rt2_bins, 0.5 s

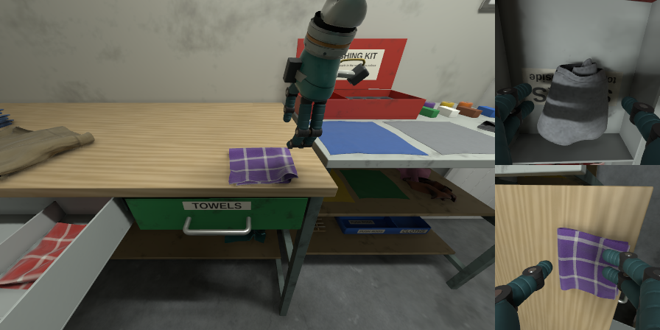R 545 -93 921, 37 9 -93, -92 -11 -38, 59, tips 0 -39 146, 12 37 147, -12 38 146. L 196 392 737, 1 6 -100, -1 100 6, 106, tips 0 62 145, 12 -61 146, -12 -61 147. Base. Head 0 33. Camera 197 0 1056, 84 0 -54, 0 -100 0

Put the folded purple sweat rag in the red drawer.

0 128 128 128 128 128 128 135 128 128 128 128 128 128 128 128 128 133 126 183 117 127 122 41 128 128 128 128 128 128 128 128 128 128 128 128 128 128
